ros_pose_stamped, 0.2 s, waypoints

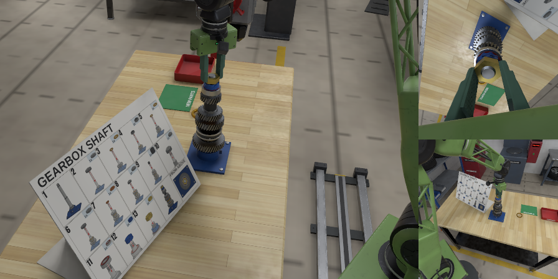R 680 52 1142, 0 0 -100, 33 94 0, 35. Base. Camera -21 924 1772, 50 -63 -60, -76 -65 4
pose: {position: {x: 0.6798, y: 0.0515, z: 1.1418}, orientation: {x: -0.169, y: -0.986, z: -0.001, w: 0.000}}
gripper: {position: 0.0352}
base: {forward: 0.0000, left: 0.0000, turn_left: 0.000}

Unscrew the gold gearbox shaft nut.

pose: {position: {x: 0.6797, y: 0.0514, z: 1.1417}, orientation: {x: 0.014, y: -1.000, z: -0.001, w: 0.000}}
gripper: {position: 0.0001}
